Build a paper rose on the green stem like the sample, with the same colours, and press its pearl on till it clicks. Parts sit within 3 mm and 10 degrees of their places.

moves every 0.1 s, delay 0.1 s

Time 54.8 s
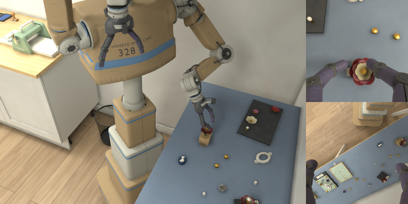C543 R477636447500600500586500552126t500426646i500574647e428578473 L574757486548583471448500414028t500522646i500478647e588699550

L536500513495514494500i500503499
L539501514495513493500t500501500i500499500
L542502515494510492500t500499500i500502500
L545503516493507492500i500500501
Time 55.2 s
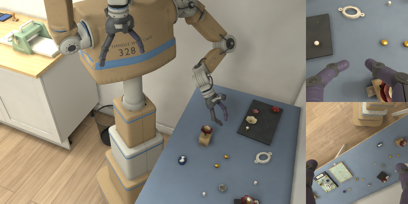C543 R477636448500600500586500552126t500426646i500574647e428578473 L589758491549576458434500425026t500522646i500479646e592697566

L546505515493502492500t500499500
L544507514493497492500e505490516
L541510512493494493500e501497505
L539514512494491493500e497504500
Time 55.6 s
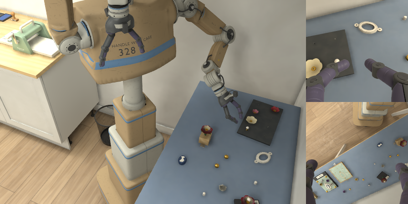C543 R477636448500600500586500552126t500426646i500574647e428578473 L609761497557566450434500425025t500521646i500480647e593693581

L531518510495491494500
L521520507496493495500
L511518504498496497500
L504515503e488513497
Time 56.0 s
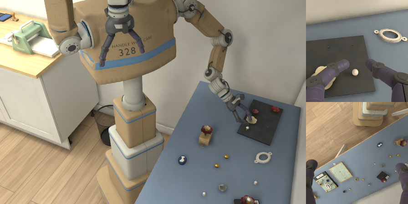C543 R477636448500600500586500552126t500426646i500574647e428578473 L622769500567558453442500418025t500521646i500480647e591697580

L501509502500499500500
L499502501500499500500
hold
hold
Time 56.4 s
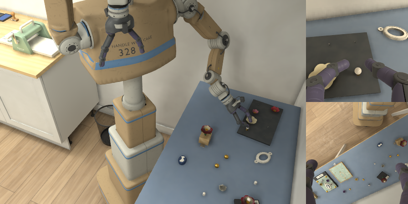C543 R477636448500600500586500552126t500426646i500574647e428578473 L624773501568557454444500417025t500521646i500480647e587700579

hold
hold
L498498500
hold
L498498500
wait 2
L499506500e493506499
L499513501e487511498
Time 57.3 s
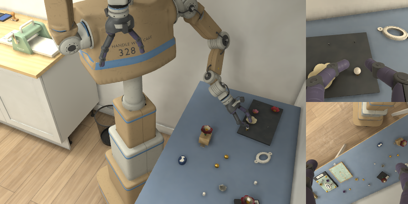C543 R477636448500600500586500552126t500426646i500574647e428578473 L623774500568557454444500417025t500521646i500480647e586701579

L498514501e487512497
L498511501e490510497
L499508501e492507497
L499506501e493505498
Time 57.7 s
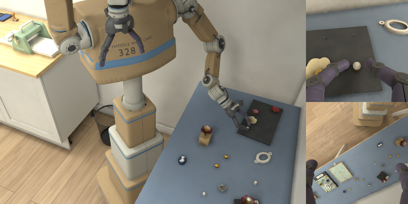C543 R477636448500600500586500552126t500426646i500574647e428578473 L623780501568557454444500417025t500521646i500480647e582705579

hold
hold
hold
Lt500495500i500506500
hold
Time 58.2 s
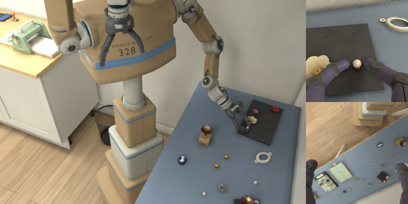C543 R477636448500600500586500552126t500426646i500574647e428578473 L623781501568557454444500417025t500521646i500480647e581706578

Lt500495500i500506500
Lt500495500i500506499
Lt500495500i500506500
Lt500498500i500503500
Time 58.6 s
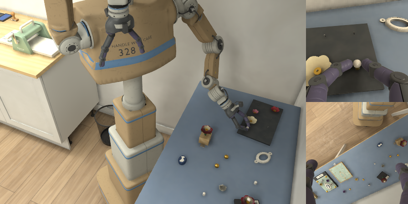C543 R477636448500600500586500552126t500426646i500574647e428578473 L623781501568557454444500417012t500515646i500486647e581706578

Lt500499499i500503499
Li500503498
hold
L499496500
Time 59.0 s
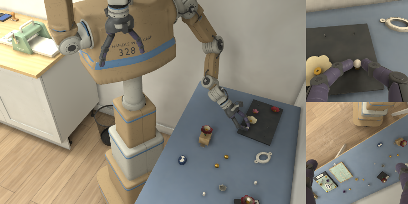C543 R477636448500600500586500552126t500426646i500574647e428578473 L623781501568557454444500417011t500515646i500487647e581706578

L499493500
L498490501
L497482501
L495472499500501500500
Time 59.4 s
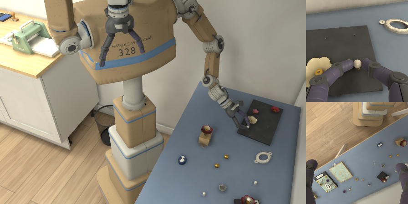C543 R477636448500600500586500552126t500426646i500574647e428578473 L623778501568557454444500417011t500515646i500487647e582704580

L488466497500504500500
L476464494500508499500
L466468492500511499500e508491507
L458475490500513500500e504495504
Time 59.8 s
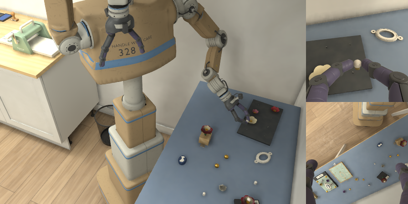C543 R477636448500600500586500552126t500426646i500574647e428578473 L618766499565557450439500421011t500515646i500487647e586700584

L453482488500515500500e499500502
L451487488499516499500e496503501
L450490487499516499500
L450493487500516500500
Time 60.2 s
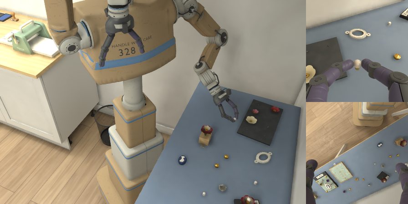C543 R477636448500600500586500552126t500426646i500574647e428578473 L596757493551557436421500438011t500515646i500487647e585701586

L452496488500516500500
L455498488499515500500
L459499489499514500500
L466501491500511500500
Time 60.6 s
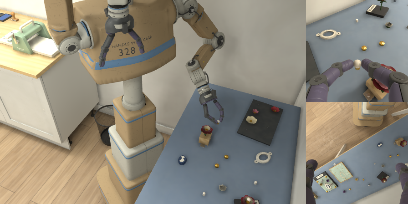C543 R477636448500600500586500552126t500426646i500574647e428578473 L576756488535557426410500457011t500515646i500487647e581704585

L476503494500508500500e499503494
L486506498500505500500
L494506499
hold
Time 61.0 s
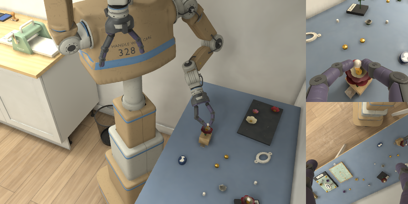C543 R477636448500600500586500552126t500426646i500574647e428578473 L567758485528557423406500467011t500515646i500487647e580705583

hold
hold
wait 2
L500499501
hold
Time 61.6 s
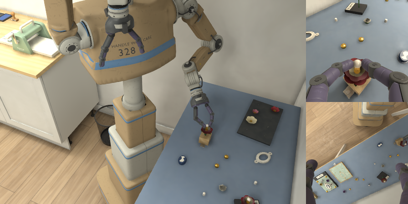C543 R477636448500600500586500552126t500426646i500574647e428578473 L567759485527557423406500467011t500515646i500487647e580705583

hold
hold
L499500501
L499501501
L499501501
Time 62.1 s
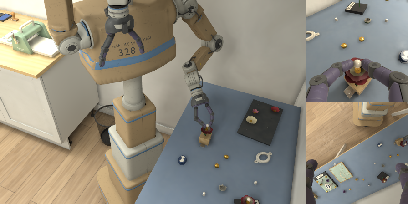C543 R477636448500600500586500552126t500426646i500574647e428578473 L567759485527557423406500467011t500515646i500487647e580705583

L499501500
L499502500
L499502500
hold
